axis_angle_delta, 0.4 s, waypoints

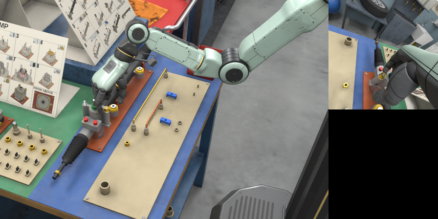R 687 247 1059, 0 0 -100, 57 82 0, 37, tips 19 18 149, 19 95 150, 8 52 90, -14 48 80. Camera 276 1249 2034, 16 -72 -68, -96 -26 5

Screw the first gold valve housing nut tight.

position: 1.0 1.3 -0.1; rotation: 0.00 0.00 1.00 17.1; gripper: 2.4; thumb: 0.0 0.6 0.1; index: 0.0 -0.7 0.0; middle: 0.0 0.0 -0.1; ring: 0.0 0.0 0.0
